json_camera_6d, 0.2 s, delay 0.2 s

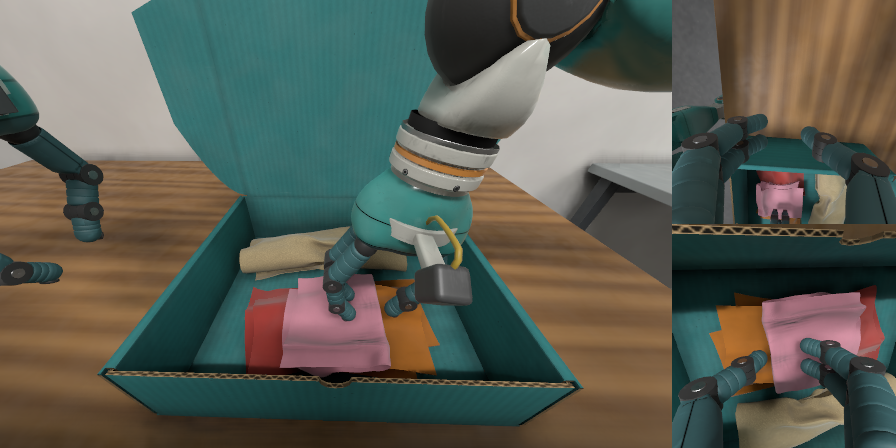R 38 84 240, -18 80 58, -98 -16 -9, 32, tips 0 -26 145, 12 24 147, -12 24 146. L -237 18 190, 0 82 57, 0 -57 82, 33, tips 0 26 145, 12 -24 147, -12 -24 146. Base. Head 0 35. Camera 1054, 0 -82 -57
{"right": {"position": [0.038, 0.084, 0.240], "rotation": [-0.019, 0.584, -0.811, -0.984, -0.156, -0.090], "gripper": 0.032, "thumb": [0.000, -0.026, 0.145], "index": [0.012, 0.024, 0.147], "middle": [-0.012, 0.024, 0.146]}, "left": {"position": [-0.237, 0.018, 0.190], "rotation": [-1.000, -0.002, -0.003, -0.001, -0.568, 0.823], "gripper": 0.033, "thumb": [0.000, 0.026, 0.145], "index": [0.012, -0.024, 0.147], "middle": [-0.012, -0.024, 0.146]}, "base": [0.000, 0.000, 0.000], "head": [-0.002, 0.611]}

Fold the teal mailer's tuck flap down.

{"right": {"position": [0.041, 0.084, 0.240], "rotation": [-0.023, 0.586, -0.810, -0.988, -0.139, -0.073], "gripper": 0.034, "thumb": [0.000, -0.026, 0.145], "index": [0.012, 0.025, 0.146], "middle": [-0.012, 0.025, 0.146]}, "left": {"position": [-0.237, 0.018, 0.190], "rotation": [-1.000, -0.002, -0.003, -0.001, -0.568, 0.823], "gripper": 0.032, "thumb": [0.000, 0.025, 0.145], "index": [0.012, -0.024, 0.146], "middle": [-0.012, -0.024, 0.146]}, "base": [0.000, 0.000, 0.000], "head": [-0.003, 0.611]}
